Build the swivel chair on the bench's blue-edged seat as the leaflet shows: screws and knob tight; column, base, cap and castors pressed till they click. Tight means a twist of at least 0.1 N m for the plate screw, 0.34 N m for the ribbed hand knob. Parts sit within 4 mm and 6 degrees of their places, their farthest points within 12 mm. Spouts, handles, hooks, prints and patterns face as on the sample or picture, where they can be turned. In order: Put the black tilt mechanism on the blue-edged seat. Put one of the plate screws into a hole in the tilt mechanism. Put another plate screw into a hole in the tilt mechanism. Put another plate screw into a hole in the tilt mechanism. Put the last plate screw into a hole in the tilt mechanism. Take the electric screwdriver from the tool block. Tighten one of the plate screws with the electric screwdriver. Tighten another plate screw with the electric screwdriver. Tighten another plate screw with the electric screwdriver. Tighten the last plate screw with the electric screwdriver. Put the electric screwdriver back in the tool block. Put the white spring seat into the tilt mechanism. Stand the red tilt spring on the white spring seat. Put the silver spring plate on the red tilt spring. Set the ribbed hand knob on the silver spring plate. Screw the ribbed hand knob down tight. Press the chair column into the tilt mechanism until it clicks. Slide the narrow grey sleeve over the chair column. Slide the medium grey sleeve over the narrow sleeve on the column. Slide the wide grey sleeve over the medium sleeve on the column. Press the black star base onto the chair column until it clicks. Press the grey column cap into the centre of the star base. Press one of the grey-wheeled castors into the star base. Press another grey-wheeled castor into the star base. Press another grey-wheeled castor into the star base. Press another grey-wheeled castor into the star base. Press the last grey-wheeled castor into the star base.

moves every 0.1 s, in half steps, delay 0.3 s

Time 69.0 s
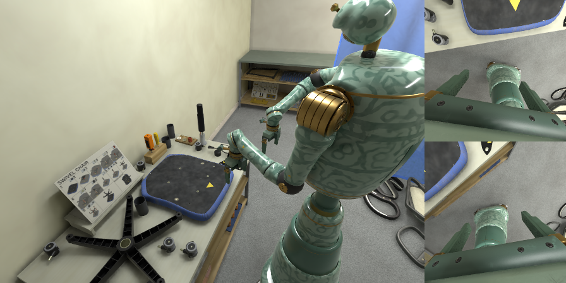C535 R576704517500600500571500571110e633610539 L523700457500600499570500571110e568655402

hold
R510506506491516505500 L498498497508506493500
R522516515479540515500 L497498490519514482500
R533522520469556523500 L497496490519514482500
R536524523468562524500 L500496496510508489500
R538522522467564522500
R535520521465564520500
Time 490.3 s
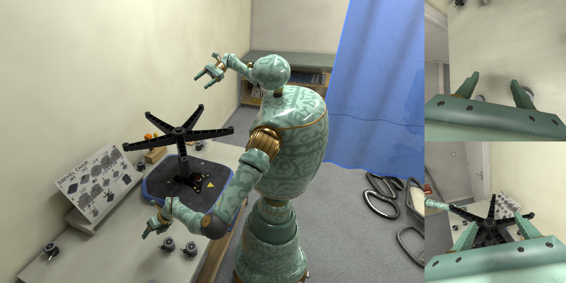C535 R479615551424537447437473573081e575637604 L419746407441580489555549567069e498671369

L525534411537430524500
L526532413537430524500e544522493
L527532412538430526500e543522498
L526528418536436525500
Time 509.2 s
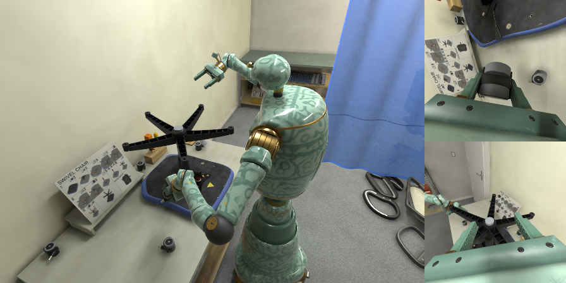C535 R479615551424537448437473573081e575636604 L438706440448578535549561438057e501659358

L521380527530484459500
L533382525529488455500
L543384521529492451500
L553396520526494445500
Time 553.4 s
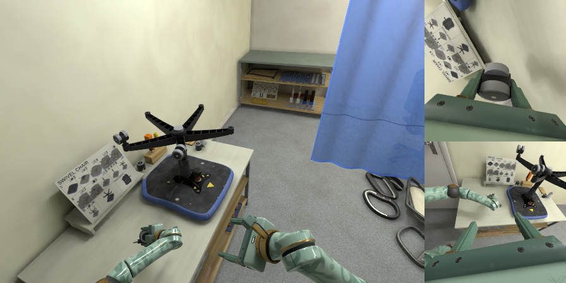C535 R507647342435556551537465586081e592667297 L409744408422548539506569428057e408704330

B506493506
B506492507
B507492507
B507492507
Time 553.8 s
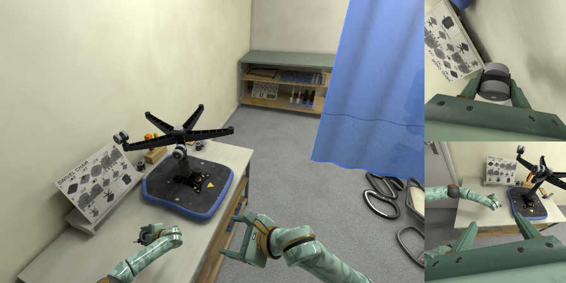C535 R508647345434556550536465586081e593667301 L409744409421548538507569428057e409704331

B508491508
B508491509
B509490509
B509490509
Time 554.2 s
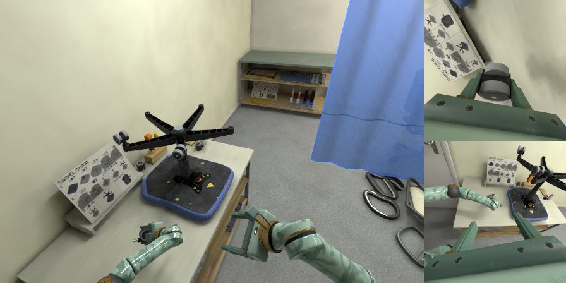C535 R509647348433556549534465587081e595667306 L409744410421548537509569428057e410704332

B510489509
B510489510
B510488510
B510488511
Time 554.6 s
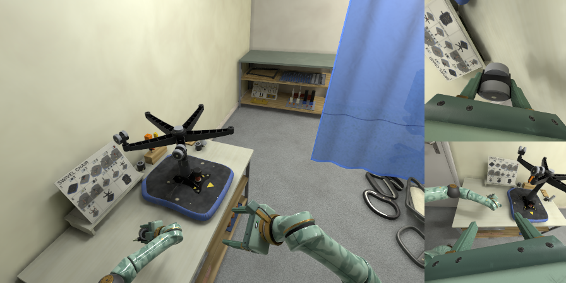C535 R510647352432556547532465588081e597667312 L408744411420548535511569428057e412704334

B511488511
B512487512
B512486512
B512486512
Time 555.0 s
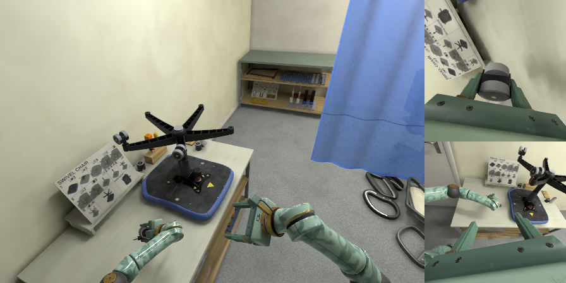C535 R511647356430556545529465589081e599667319 L408744413419548532513569429057e413704335

B513486512
B513486513
B513485514
B513484514
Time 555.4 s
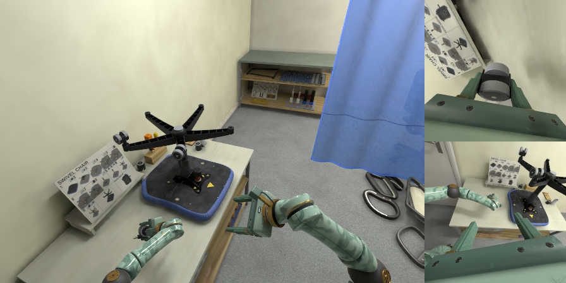C535 R512647362429556542526465590081e602667328 L407744415417548529515569429057e415704337

B514484514
B515484514
B515484515
B515483515
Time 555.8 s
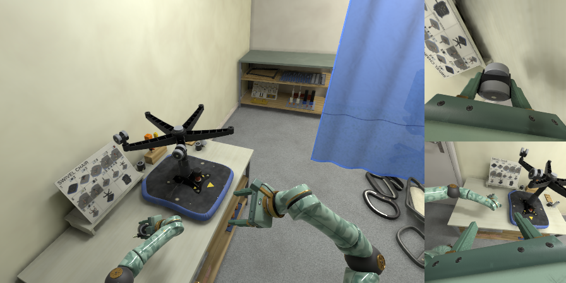C535 R513647368427556540522465591081e604667338 L406744416416548526518569430057e417704340

B515483516
B515483516
B516482516
B516482516
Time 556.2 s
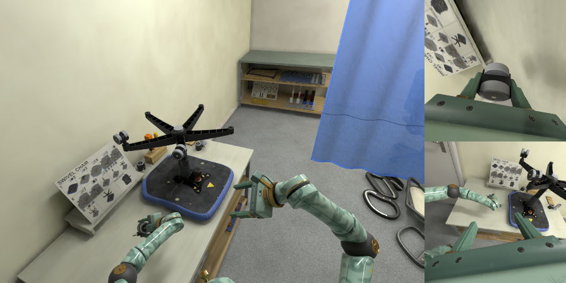C535 R514647375426556536518465592081e606667349 L404744419415548522521569431057e420704342

B516482516
B517481517
B517481517
B517481517
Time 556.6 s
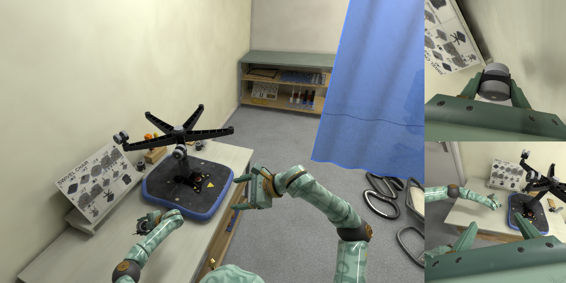C535 R514647382424556533514465593081e607667360 L403744421414548518524569432057e422704345

B517481517
B518480518
B518480518
B518480518
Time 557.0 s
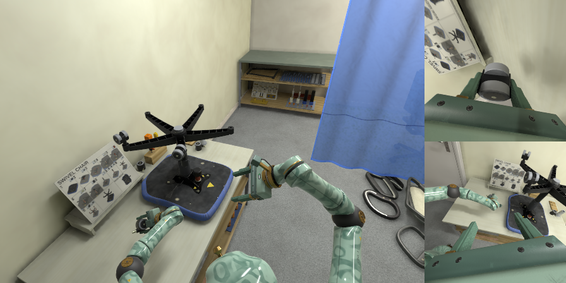C535 R515647390422556529509465593081e609667373 L401744423414548514528569433057e424704348

B518480518
B518480518
B518479518
B518479519
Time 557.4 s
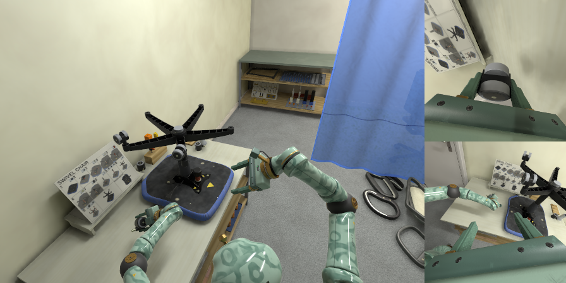C535 R514647398421556525504465594081e609667387 L399744425413548509531569435057e426704352

B519479519
B519479519
B519479519
B519479519
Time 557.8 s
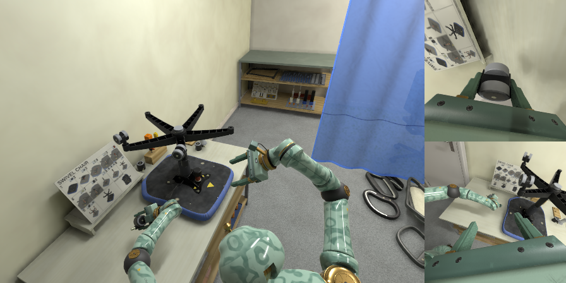C535 R514647407420556520499465594081e609667400 L398744427413548504535569436057e428704356

B519478519
B519478519
B520478520
B520479520
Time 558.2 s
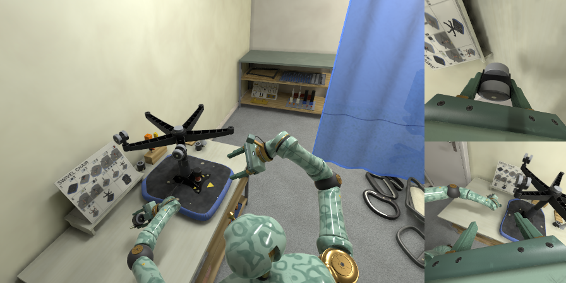C535 R512647416419556516494465593081e608667415 L395744429412548499539569438057e430704360

B519479519
B519478519
B520478520
B520478520
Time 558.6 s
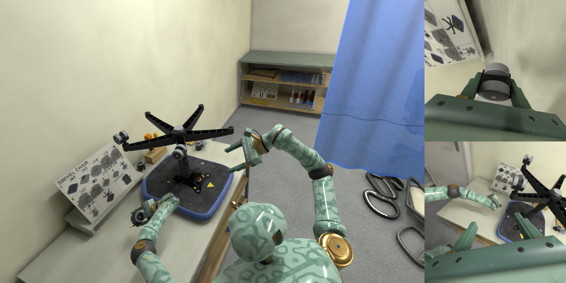C535 R511647425418556511488465593081e606667429 L393744432413548494542569441057e431704364

B520478520
B519478519
B519479519
B519479520
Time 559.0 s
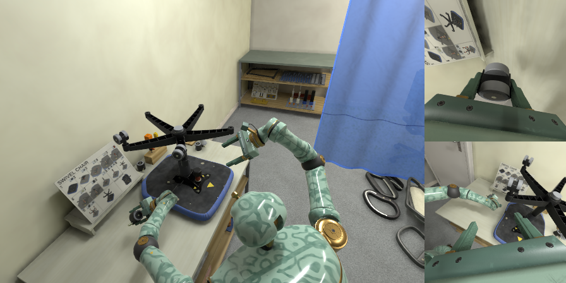C535 R508647434417556506483465592081e603667444 L390744434413548489545569443057e433704368

B520478520
B520478519
B519478519
B519479519
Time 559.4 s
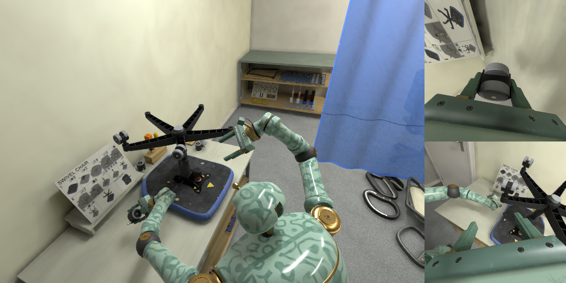C535 R505647442417556501477465591081e600667458 L388744435414548484549569446057e434704373

B519479519
B519479519
B519479519
B519479519
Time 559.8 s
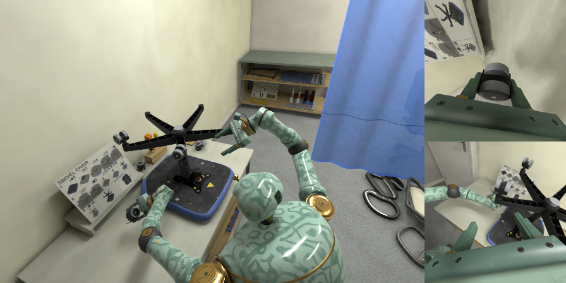C535 R502647451417556496472465589081e596667472 L385744437415548479552569449057e435704377

B519479519
B519479519
B519479519
B518480518
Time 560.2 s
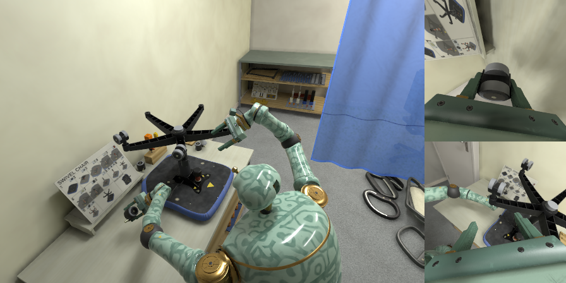C535 R498647459418556492467465588081e590667485 L382744439416548474555569452057e435704382

B517480518
B517480518
B518480518
B518480517
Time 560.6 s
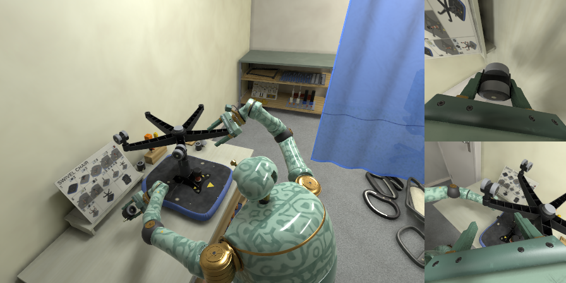C535 R494647467418556487462465586081e585667498 L380744440418548470557569455057e436704386

B517481517
B517481517
B517481517
B517481517
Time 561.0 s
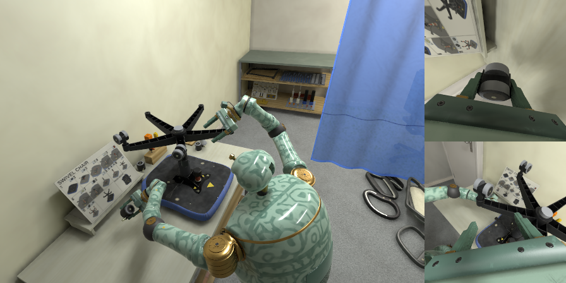C535 R490647474419556483458465584081e579667510 L377744441420548465559569458057e436704390

B516482516
B516482516
B516483516
B515483516
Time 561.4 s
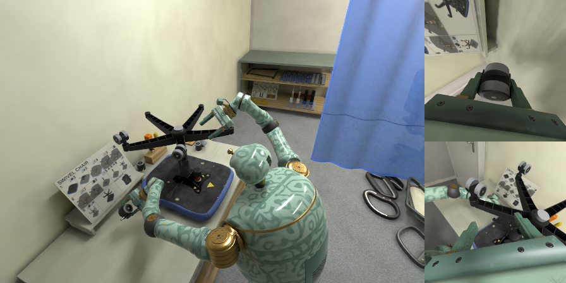C535 R486647481420556479454465581081e572667521 L374744442422548461561569461057e436704394

B515483515
B515483515
B515484514
B514484514
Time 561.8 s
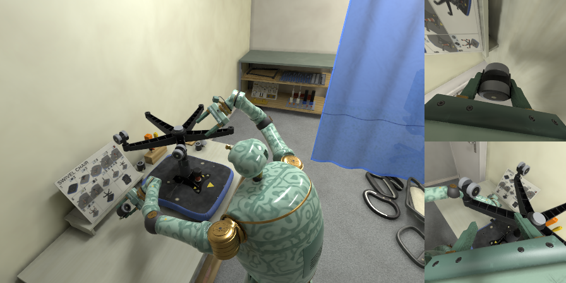C535 R481647486421556475450465579081e566667531 L372744443423548458563569464057e435704398

B514484514
B513485514
B513485513
B513486513
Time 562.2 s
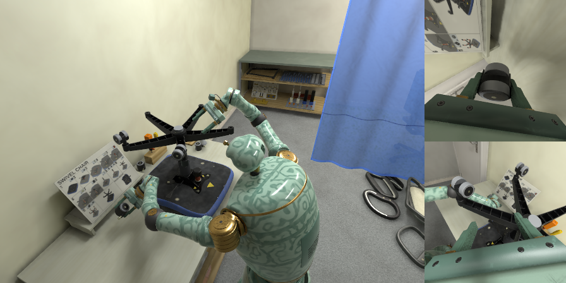C535 R477647492422556472446465577081e560667540 L369744443425548454565569467057e435704401

B512486513
B512486512
B512487512
B511488511
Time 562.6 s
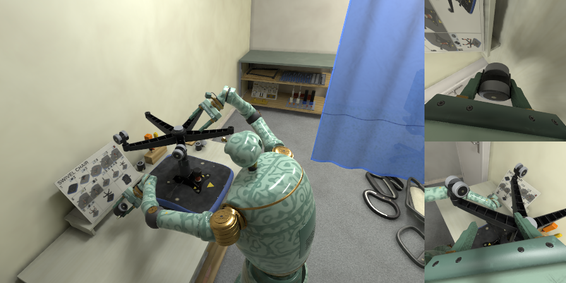C535 R473647496423556468443465575081e553667548 L367744444427548451566569470057e434704404

B511488511
B511488511
B510488510
B509489510
